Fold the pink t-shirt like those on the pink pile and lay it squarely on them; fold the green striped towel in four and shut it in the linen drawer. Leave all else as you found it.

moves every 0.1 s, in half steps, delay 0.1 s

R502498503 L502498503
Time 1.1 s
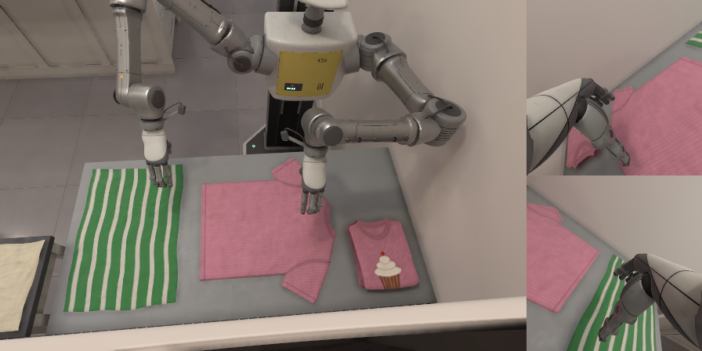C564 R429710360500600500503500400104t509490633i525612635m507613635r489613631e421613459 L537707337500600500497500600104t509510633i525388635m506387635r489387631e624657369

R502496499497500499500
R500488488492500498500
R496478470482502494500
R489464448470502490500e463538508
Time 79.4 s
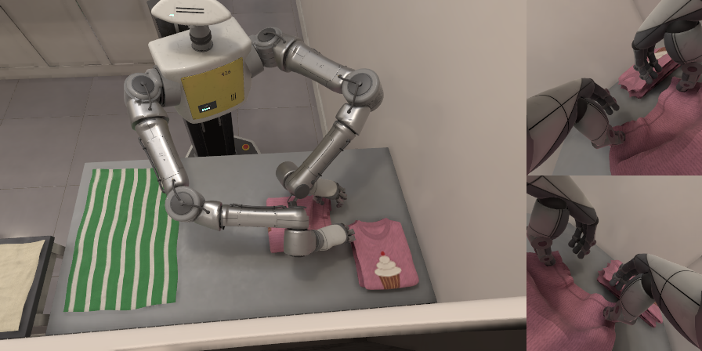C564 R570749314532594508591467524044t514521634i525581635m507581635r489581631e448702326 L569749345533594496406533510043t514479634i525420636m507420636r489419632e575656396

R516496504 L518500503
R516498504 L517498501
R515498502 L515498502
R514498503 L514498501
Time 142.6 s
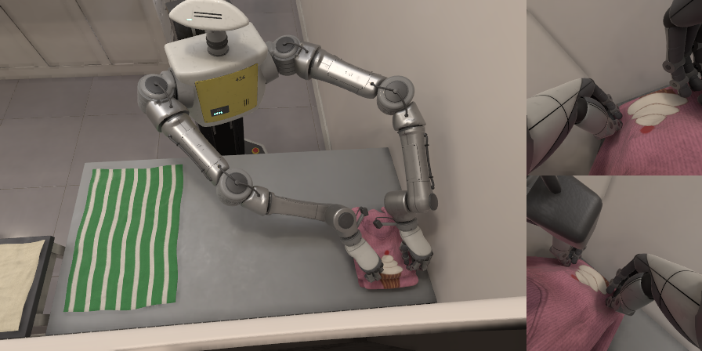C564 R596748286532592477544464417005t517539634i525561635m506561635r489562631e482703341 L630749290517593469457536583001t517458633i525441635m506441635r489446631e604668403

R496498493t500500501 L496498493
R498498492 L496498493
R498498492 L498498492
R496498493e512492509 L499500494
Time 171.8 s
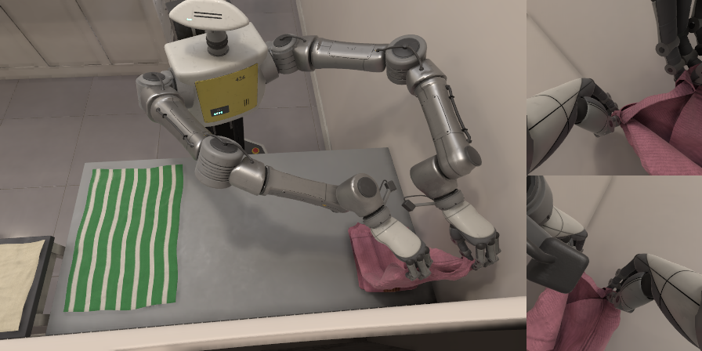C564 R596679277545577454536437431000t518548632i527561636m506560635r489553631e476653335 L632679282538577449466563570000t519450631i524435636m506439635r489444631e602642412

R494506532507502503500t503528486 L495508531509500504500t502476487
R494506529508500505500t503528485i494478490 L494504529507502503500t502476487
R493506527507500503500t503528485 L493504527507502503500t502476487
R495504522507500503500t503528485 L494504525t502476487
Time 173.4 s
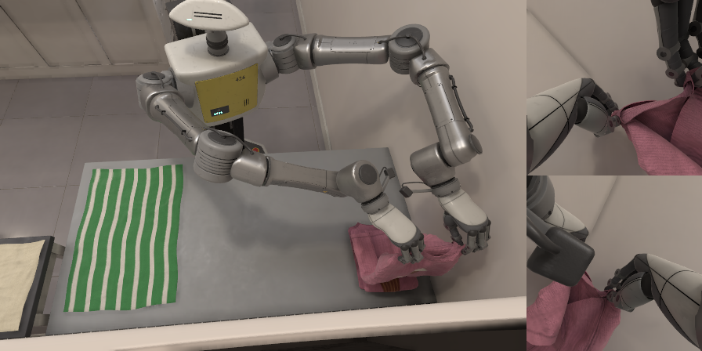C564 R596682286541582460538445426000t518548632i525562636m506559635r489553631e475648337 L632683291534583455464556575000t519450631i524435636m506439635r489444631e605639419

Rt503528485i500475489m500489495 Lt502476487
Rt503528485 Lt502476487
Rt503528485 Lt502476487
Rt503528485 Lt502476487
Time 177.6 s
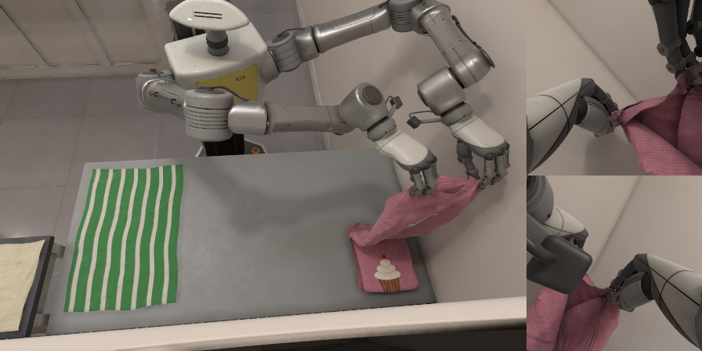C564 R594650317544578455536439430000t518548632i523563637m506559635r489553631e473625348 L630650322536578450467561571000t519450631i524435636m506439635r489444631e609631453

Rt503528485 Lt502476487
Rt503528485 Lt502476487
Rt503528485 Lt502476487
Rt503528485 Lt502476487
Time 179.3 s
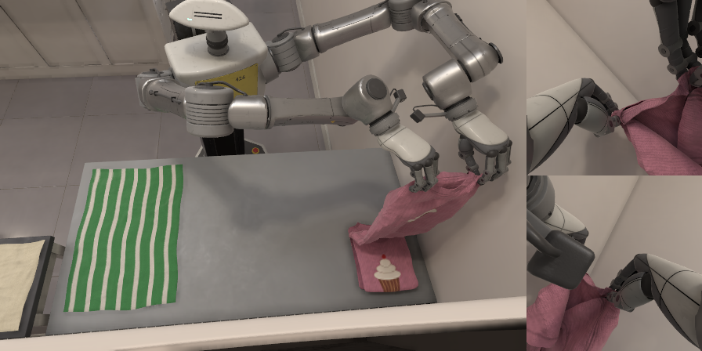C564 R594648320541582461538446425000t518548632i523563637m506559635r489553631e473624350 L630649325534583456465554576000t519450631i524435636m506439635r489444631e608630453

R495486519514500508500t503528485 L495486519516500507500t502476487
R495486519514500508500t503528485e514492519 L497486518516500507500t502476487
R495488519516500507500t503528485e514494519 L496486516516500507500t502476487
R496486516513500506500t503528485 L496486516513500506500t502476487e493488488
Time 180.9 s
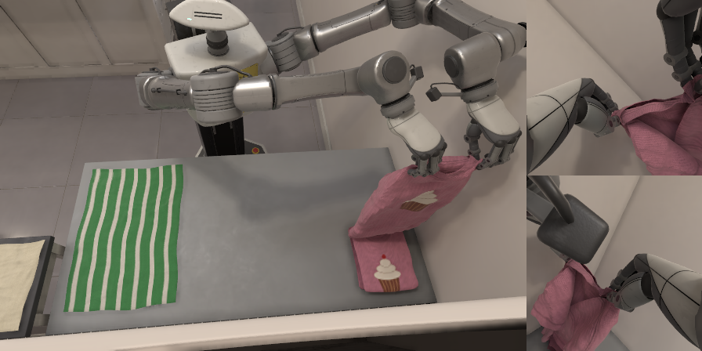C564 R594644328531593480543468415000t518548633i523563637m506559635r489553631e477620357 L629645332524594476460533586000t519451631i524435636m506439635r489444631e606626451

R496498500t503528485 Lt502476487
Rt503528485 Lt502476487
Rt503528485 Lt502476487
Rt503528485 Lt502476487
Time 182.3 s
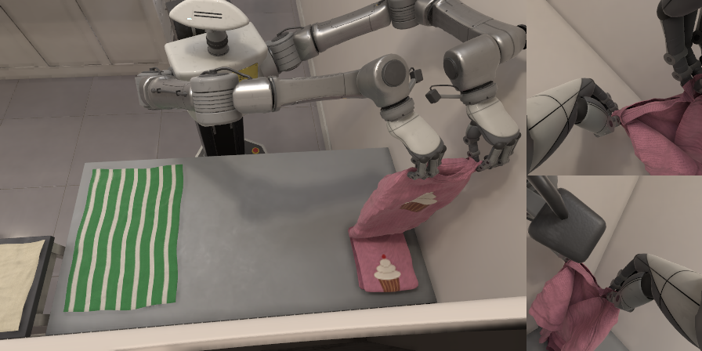C564 R594645326531593480543468415000t518548633i523563637m506559635r489553631e477621355 L629646331524594476460533586000t519451631i524435636m506439635r489444631e606626450

R497526476t503528485 L497526476t502476487
R496528474t503528485 L496526474t502476487
R496528474t503528485 L495528473t502476487
R497528472t503528485 L497528472t502476487
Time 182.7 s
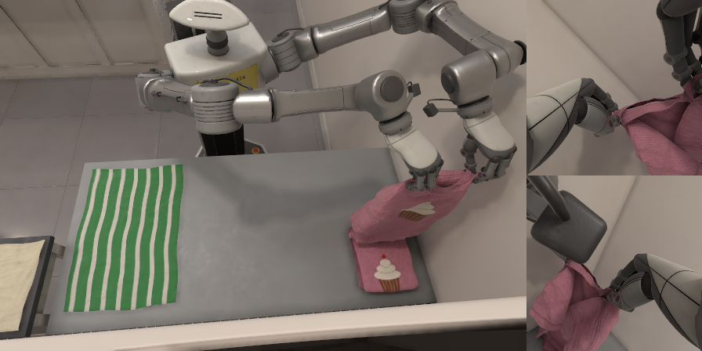C564 R594651321531593480543468415000t518548633i523563637m506559635r489553631e477625352 L629651326524594476460532586000t519451631i524435636m506439635r489444631e606627445

R497528472t503528485e505520490 L498528473t502476487
R498528473t503528485 L498528473t502476487
R497526476t503528485 L498524478t502476487
R496522479t503528485 L496522479t502476487
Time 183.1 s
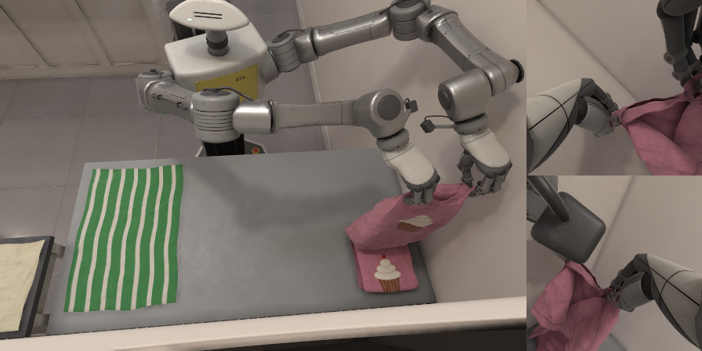C564 R594657315531593480543468415000t518548633i523563637m506559635r489553631e476628349 L630658320524594476460532586000t519451631i524435636m506439635r489444631e606629440

R496518482t503528485 L497518483t502476487
R494514487t503528485 L496514486t502476487
Rt503528485 Lt502476487
R496500500t503528485 Lt502476487
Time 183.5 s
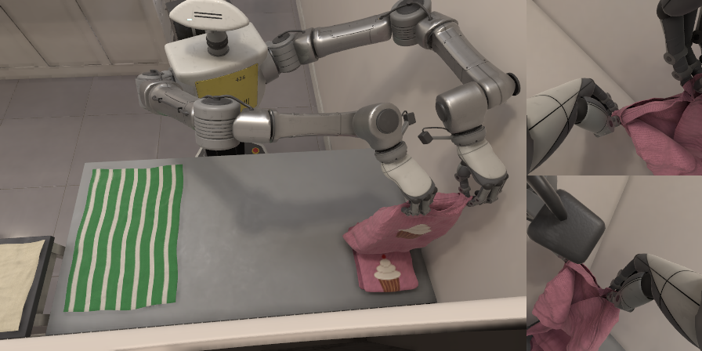C564 R594662311531593480543468415000t518548633i523563637m506559635r489553631e477631347 L630662316524594476460532586000t519451631i524435636m506439635r489444631e606630437

Rt503528485 Lt502476487
Rt503528485 Lt502476487
Rt503528485 Lt502476487
Rt503528485 Lt502476487
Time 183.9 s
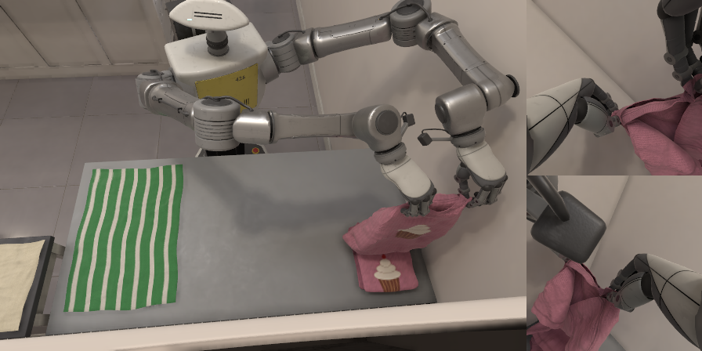C564 R594662311531593480543468415000t518548633i523563637m506559635r489553631e476631347 L630662315524594476460533586000t519451631i524435636m506439635r489444631e606630436

Rt503528485 Lt502476487
Rt503528485 Lt502476487
Rt503528485 Lt502476487
Rt503528485 Lt502476487
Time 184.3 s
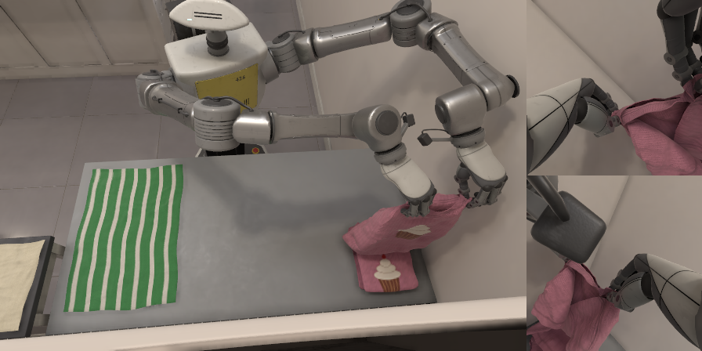C564 R594662311531593480543468415000t518548633i523563637m506559635r489553631e476631347 L630663315524594476460533586000t519451631i524435636m506439635r489444631e606630436

Rt503528485 Lt502476487
Rt503528485 Lt502476487
Rt503528485 Lt502476487
Rt503528485 Lt502476487
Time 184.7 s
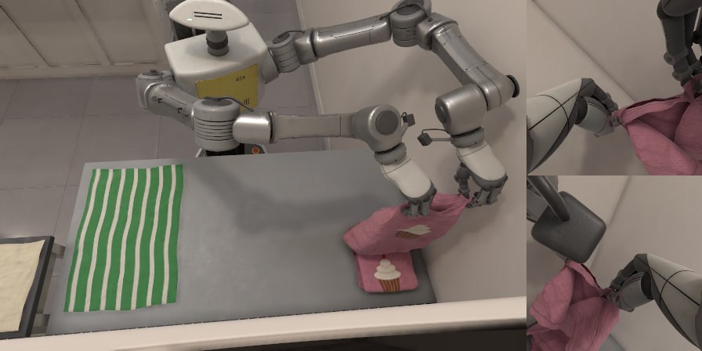C564 R594662311531593480543468415000t518548633i523563637m506559635r489553631e476631347 L630662315524594476460533586000t519451631i524435636m506439635r489444631e606630436

R495500499t503528485 L496500500t502476487
R494506494t503528485 L494506494t502476487
R494514487t503528485 L494514487503500501500t502476487
R492520484t503528485 L494520483t502476487
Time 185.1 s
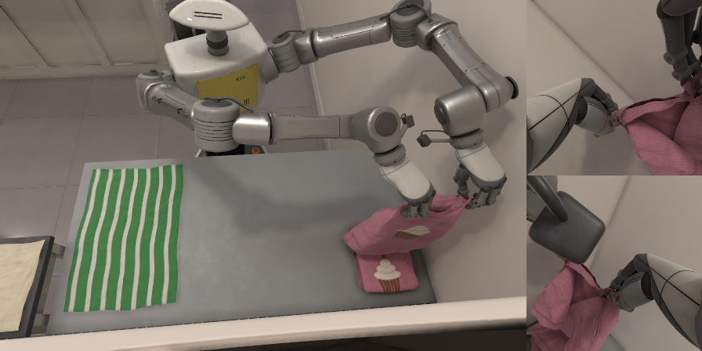C564 R594663310531593480543468415000t518548633i523563637m506559635r489553631e476632346 L629664314524594476460532586000t519451631i524435636m506439635r489444631e606630436

R492524479501500502500t503528485 L492522479t502476487
R489526478503500501500t503528485 L491526477t502476487
R491526477503500501500t503528485 L492526479501500502500t502476487
R490528476t503528485 L492528479t502476487
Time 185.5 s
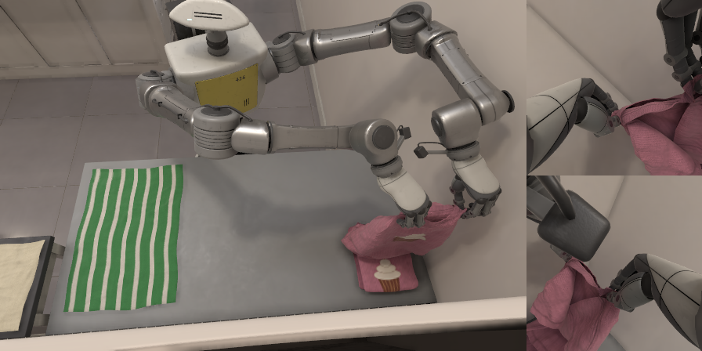C564 R593668305531593481543469415000t518548633i523563637m506559635r489553631e476635344 L629669310524594477460531586000t519451631i524435636m506439635r489444631e605631431

R491528477t503528485e505520492 L491526477502500499500t502476487e494506466
R490526480503500501500t503528485 L492526479502500499500t502476487e491506466
R491520482t503528485 L491520482t502476487
R491518485t503528485 L492518486501500502500t502476487
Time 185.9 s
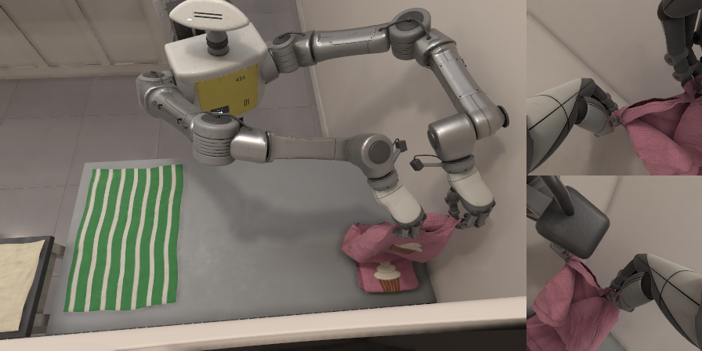C564 R592675301530594483543471415000t518548633i523563637m506559635r489553631e475638342 L628675305523595478460530587000t519451631i524435636m506439635r489444631e604632426

R494512490t503528485 L494512490t502476487
R495506496t503528485 Lt502476487
Rt503528485 Lt502476487
Rt503528485 Lt502476487
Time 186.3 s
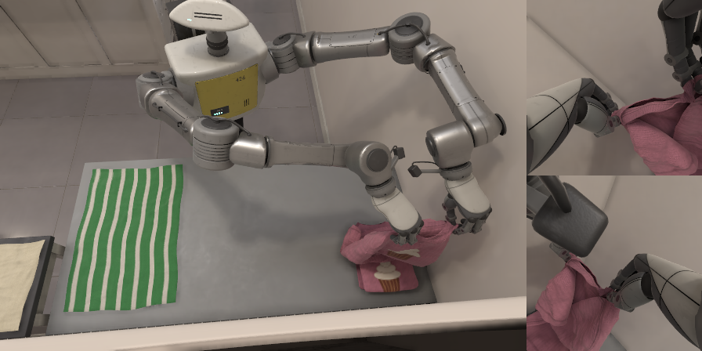C564 R592677298530594483543471415000t518548633i523563637m506559635r489553631e475640340 L627678303523595479460529587000t519451631i524435636m506439635r489444631e604634423

Rt503528485 Lt502476487
Rt503528485 Lt502476487
Rt503528485 Lt502476487
Rt503528485 Lt502476487
Rt503528485 L497498502t502476487
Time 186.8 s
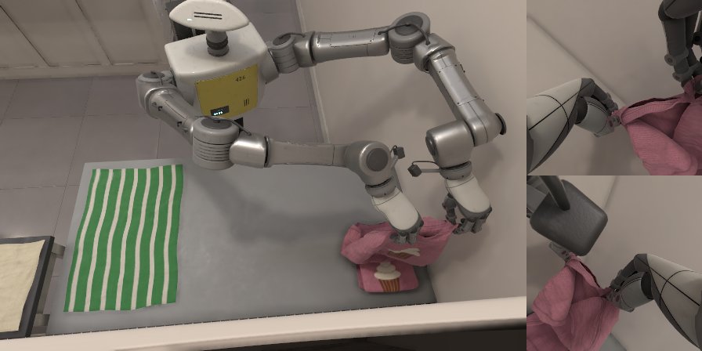C564 R591677298530594483543471415000t518548633i523563637m506559635r489553631e475640340 L627677303523595479460529587000t519451631i524435636m506439635r489444631e604634424

Rt503528485 Lt502476487
Rt503528485 Lt502476487
Rt503528485 Lt502476487
Rt503528485 Lt502476487
Rt503528485 Lt502476487
Rt503528485 Lt502476487
R495494503t503528485 L497494502t502476487
R495492503t503528485 L498490504t502476487
R496486505t503528485 L496486505t502476487
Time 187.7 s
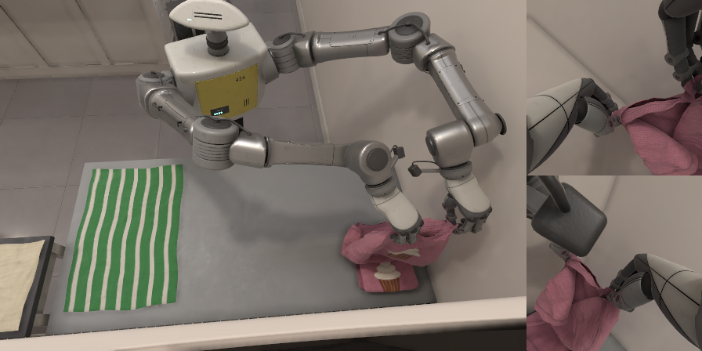C564 R591677299530594483543471415000t518548633i523563637m506559635r489553631e475640340 L627677303523595479460529587000t519451631i524435636m506439635r489444631e604634424

R497482507t503528485 L495482508t502476487
R496478509t503528485 L495478508499500498500t502476487
R495474510497500499500t503528485 L496474509t502476487
R496470512t503528485 L496470512t502476487
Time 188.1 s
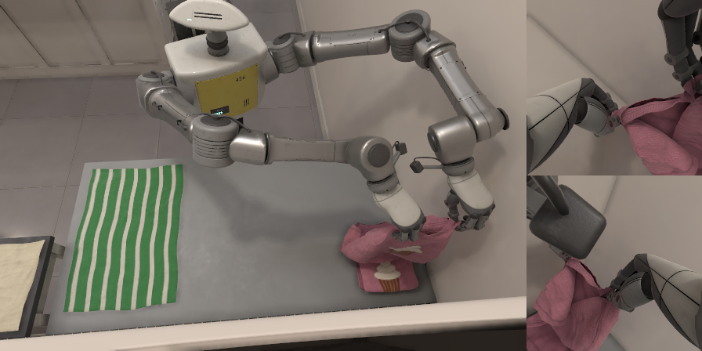C564 R591673300530594483543471415000t518548633i523563637m506559635r489553631e475638341 L627674304523595478460530587000t519451631i524435636m506439635r489444631e604633425

R495468515t503528485 L495466515t502476487
R496464516t503528485 L496462516497500499500t502476487
R495460519499500498500t503528485e507482515 L497460518t502476487
R496458521t503528485e506480517 L496456521t502476487
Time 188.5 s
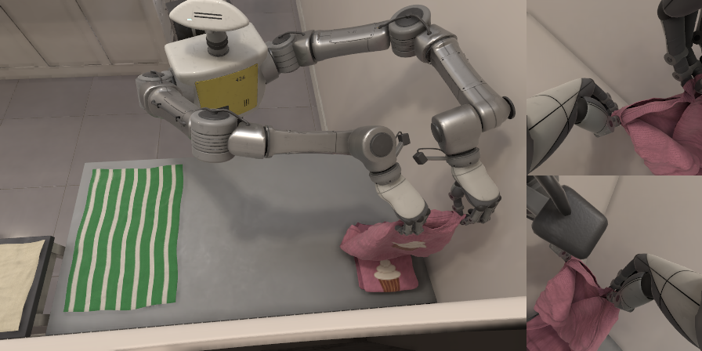C564 R591667302530594482543470415000t518548633i523563637m506559635r489553631e474635343 L627667307523594477460531586000t519451631i524435636m506439635r489444631e604631427

R496456524497500499500t503528485 L496456524499500498500t502476487
R495454526t503528485 L495454526t502476487
R494452529t503528485 L496454528t502476487
R495452531t503528485 L494452529t502476487
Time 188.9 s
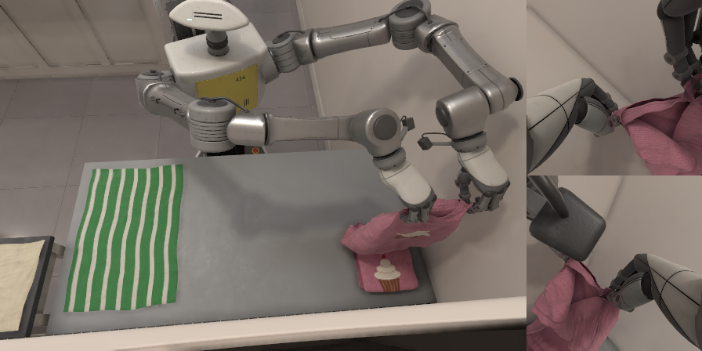C564 R591658307531593481543468415000t518548633i523563637m506559635r489553631e474630346 L627659312524594476460532586000t519451631i524435636m506439635r489444631e604629432

R495452531499500498500t503528485 L495450531t502476487
R495450534t503528485 L495448534t502476487
R494448536t503528485 L494446536t502476487
R493444539t503528485e510474531 L493444539t502476487
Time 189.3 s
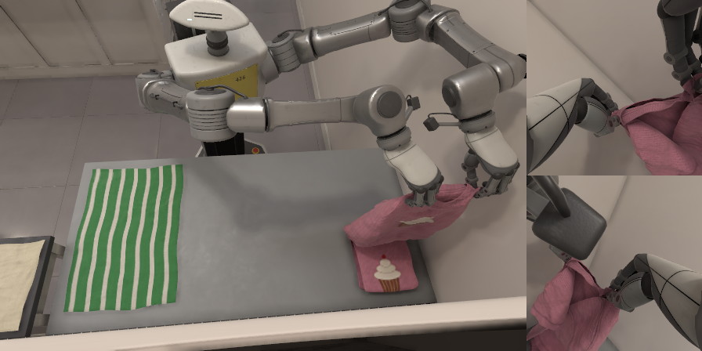C564 R591649313531593480542468415000t518548633i523563637m506559635r489553631e474626349 L627649318524594476460532586000t519451631i524435636m506439635r489444631e604626437

R493442542t503528485 L494442544t502476487
R490444546t503528485 L490444546t502476487e496484528
R490450548t503528485 L490448546t502476487
R490460548t503528485 L489462547500498500500t502476487
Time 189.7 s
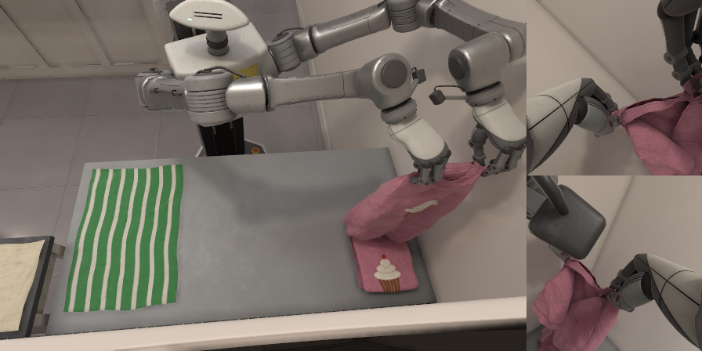C564 R590638322531593480542468415000t518548633i523563637m506559635r489553631e474619355 L626638326524594476460532586000t519451631i524435636m506439635r489444631e603623443

R490474548t503528485 L490474548t502476487
R490486548t503528485 L491484550t502476487
R489494551t503528485 L491494550500500500500t502476487
R489498551t503528485 L488498549t502476487
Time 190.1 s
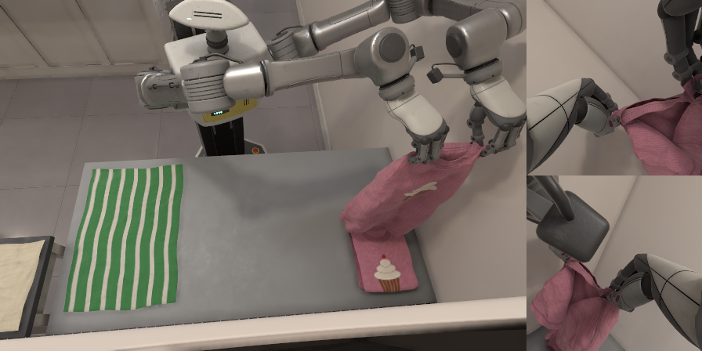C564 R589633331531593480542468415000t518548633i523563637m506559635r489553631e473615358 L624634336524594476460532586000t519451631i524435636m506439635r489444631e604623451

R488500549t503528485e498488515 L488500549t502476487
R487504548t503528485 L488502549t502476487
R487504548t503528485 L487504548t502476487
R489508547t503528485 L488506545t502476487
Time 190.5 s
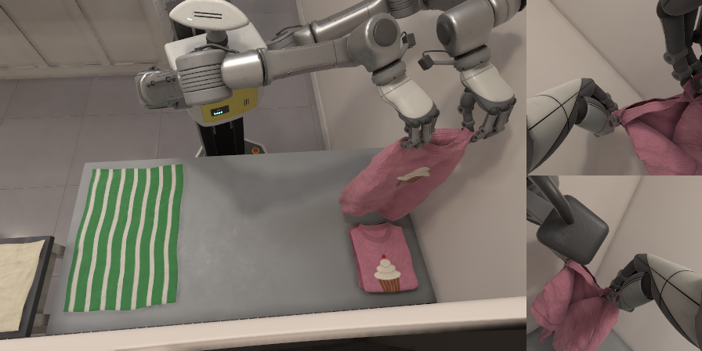C564 R587634341532593480542467415000t518548633i523563637m506559635r489553631e471612361 L623634346525594476460533586000t519451631i524435636m506439635r489444631e606625460

R488510542t503528485 L489510544t502476487
R489512540t503528485 L490512541t502476487
R491512538t503528485 L491512538t502476487
R491514536t503528485 L489512535t502476487
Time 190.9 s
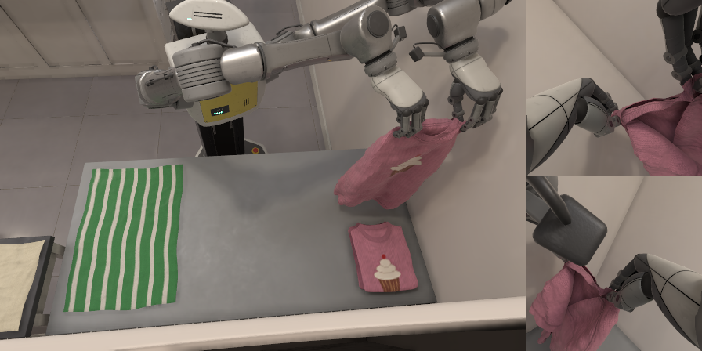C564 R586636350532593480542467415000t518548633i523563637m506559635r489553631e470610362 L621637354525594476460533586000t519450631i524435636m506439635r489444631e607629468

R491514531t503528485e503494510 L490514530t502476487
R491512527t503528485 L491512527t502476487
R490510522t503528485 L492512521t502476487
R492510517t503528485 L493508519t502476487
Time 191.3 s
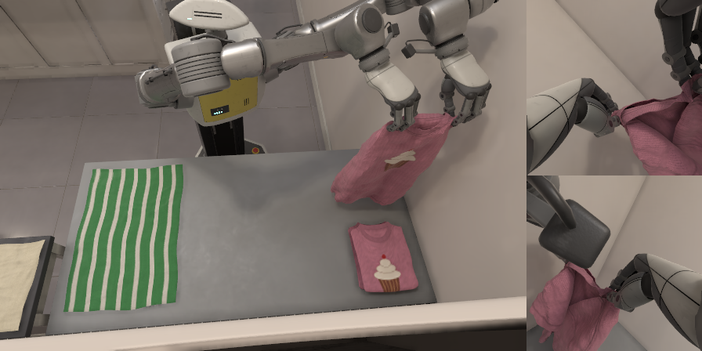C564 R585640356531593480542467415000t518548633i523563637m506559635r489553631e470608363 L620640360524594476460533586000t519450631i524435636m506439635r489444631e608632474

R494506513t503528485 L494506513t502476487
R496504509t503528485 L495502508t502476487
Rt503528485 Lt502476487
Rt503528485 L497498502t502476487
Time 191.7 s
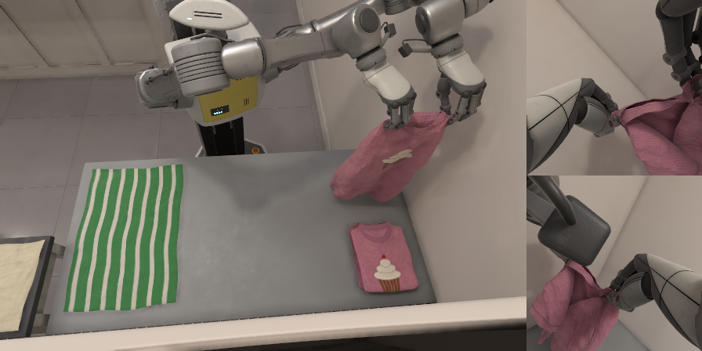C564 R584641358531593480542468415000t518548633i523563637m506559635r489553631e470608364 L619642362524594476460532586000t519450631i524435636m506439635r489444631e608634476

Rt503528485 Lt502476487
Rt503528485 Lt502476487
Rt503528485 Lt502476487
Rt503528485 Lt502476487
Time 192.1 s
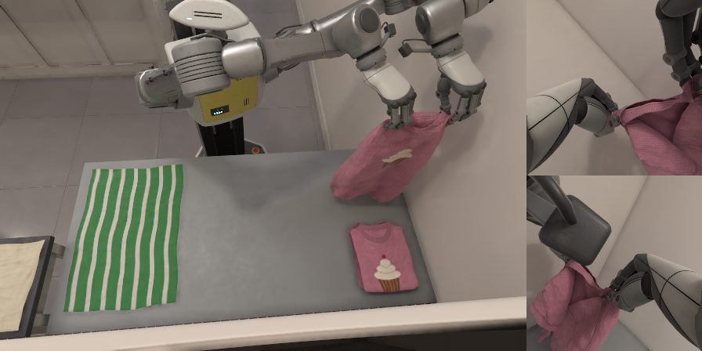C564 R584641358531593480542468415000t518548633i523563637m506559635r489553631e470608364 L620642362524594476460532586000t519450631i524435636m506439635r489444631e608634476

Rt503528485 Lt502476487
Rt503528485 Lt502476487
Rt503528485 Lt502476487
Rt503528485 Lt502476487
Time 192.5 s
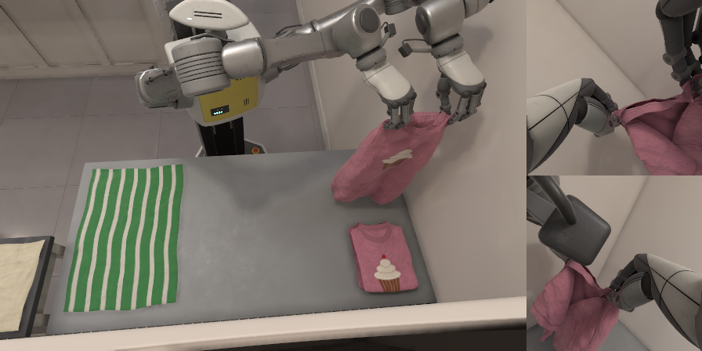C564 R584641358531593480542468415000t518548633i523563637m506559635r489553631e470608364 L620642362524594476460532586000t519450631i524435636m506439635r489444631e608634476

Rt503528485 Lt502476487
Rt503528485 Lt502476487
Rt503528485 Lt502476487
Rt503528485 Lt502476487
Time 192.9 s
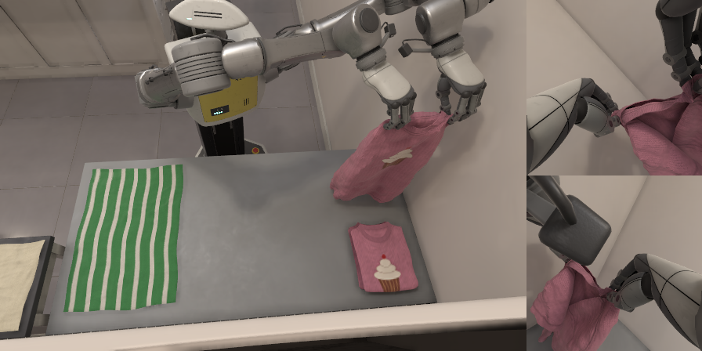C564 R584641358531593480542468415000t518548633i523563637m506559635r489553631e470608364 L620642362524594476460532586000t519450631i524435636m506439635r489444631e608634476

Rt503528485 Lt502476487
Rt503528485 Lt502476487
Rt503528485 Lt502476487 B497501500
Rt503528485 Lt502476487 B490504500
Rt503528485 Lt502476487 B478509500
Rt503528485 Lt502476487 B465514500
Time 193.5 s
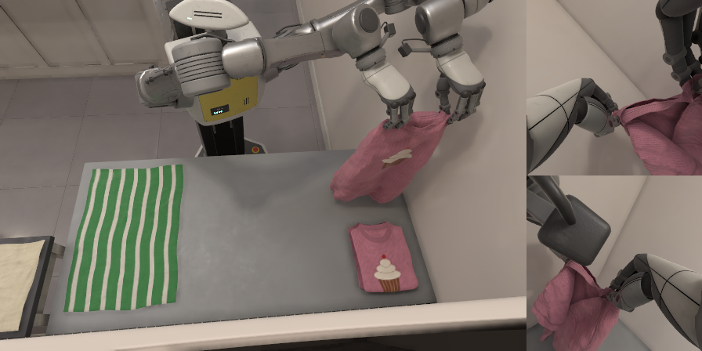C564 R584642359531593481542468415000t518548633i523563637m506559635r489553631e470608365 L619642364524594477460532586000t519450631i524435636m506439635r489444631e608634478

Rt503528485 Lt502476487 B454518500
Rt503528485 Lt502476487 B446522500
Rt503528485 Lt502476487 B440524500
Rt503528485 Lt502476487 B437525499
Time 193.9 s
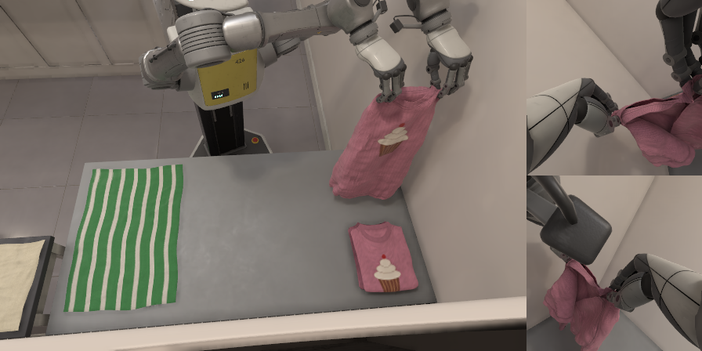C564 R583641382531593480543468416000t518548633i523563637m506559635r489553631e469608384 L619641386524594476460532586000t519450631i524435636m506439635r489444631e607634497

Rt503528485 Lt502476487 B439525500
Rt503528485 Lt502476487 B443524500
Rt503528485 Lt502476487 B448521500
Rt503528485 Lt502476487 B457517500
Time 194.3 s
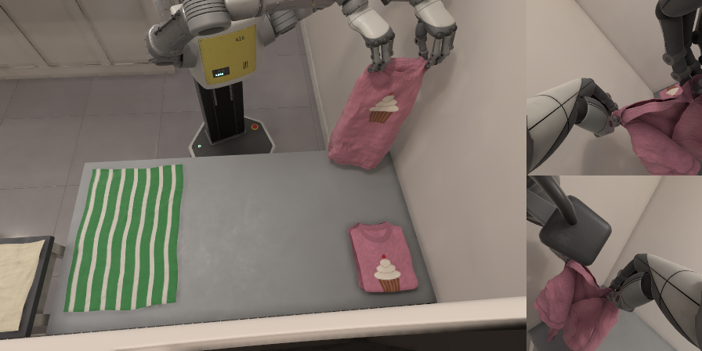C564 R582641408531593480542468415000t518548633i523563637m506559635r489553631e469608410 L618642413524594476460532586000t519450631i524435636m506439635r489444631e607634523

Rt503528485 Lt502476487 B469512500
Rt503528485 Lt502476487 B481508500
Rt503528485 Lt502476487
Rt503528485 Lt502476487
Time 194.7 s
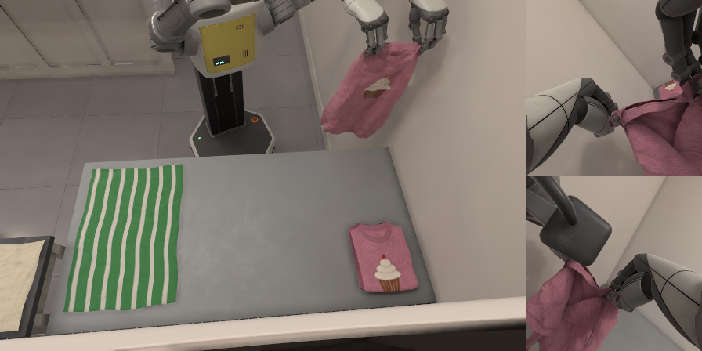C564 R582641420531593480542467415000t518548633i523563637m506559635r489553631e468608425 L617642425524594476460532586000t519450631i524435636m506439635r489444631e606633537

Rt503528485 Lt502476487
Rt503528485 Lt502476487
Rt503528485 Lt502476487
Rt503528485 Lt502476487
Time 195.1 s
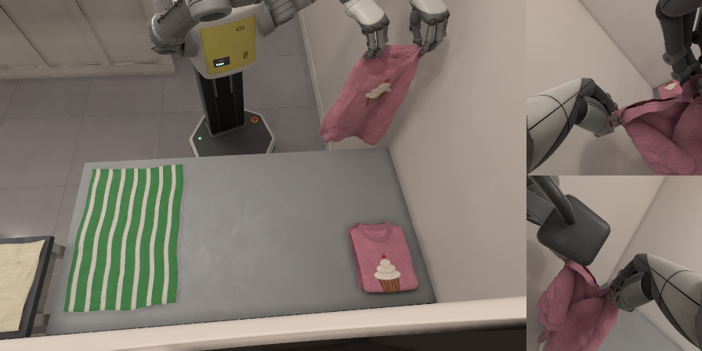C564 R582641419531593480542468415000t518548633i523563637m506559635r489553631e468608425 L617642424524594476460532586000t519450631i524435636m506439635r489444631e606634538

Rt503528485 Lt502476487
Rt503528485 Lt502476487
Rt503528485 Lt502476487
Rt503528485 Lt502476487
